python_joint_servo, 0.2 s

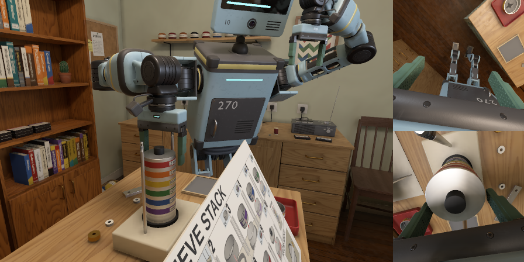R joints 118 64 -91 94 -87 94 -110, 504 -408 210, 0 0 -100, -63 -77 0, 91. L joints 137 32 -66 109 126 -115 90, 340 136 455, 0 0 -100, 0 -100 0, 110. Torso joints 446. Base. Camera 1064 -498 421, -92 29 -25, 30 95 2
right.servo_j([2.053, 1.112, -1.596, 1.642, -1.522, 1.633, -1.924])
right.gripper.move(0.091)
left.servo_j([2.392, 0.564, -1.155, 1.908, 2.193, -2.007, 1.567])
left.gripper.move(0.110)
torso.move(0.446)
base.move(0.000, 0.000, 0.000)

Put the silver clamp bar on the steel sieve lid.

right.servo_j([2.112, 1.178, -1.622, 1.823, -1.487, 1.650, -1.798])
right.gripper.move(0.080)
left.servo_j([2.390, 0.565, -1.156, 1.910, 2.192, -2.005, 1.567])
